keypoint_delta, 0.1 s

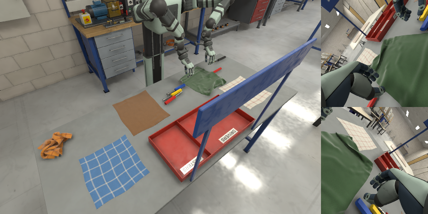R 191 669 971, 0 100 0, 68 0 -73, 24, tips 13 21 104, 17 58 106, 4 57 105, -11 58 103. L 360 670 1127, -1 100 0, -45 0 89, 25, tips 12 -21 104, 18 -58 105, 3 -58 105, -11 -58 102. Base. Camera 770, -1 72 69, 100 1 0

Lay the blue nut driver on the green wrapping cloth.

R492497508503500499494500503t500500500i500500500m500500500r500499500 L493497508500499497500499508t500500500i500500500r500500500 B500500500
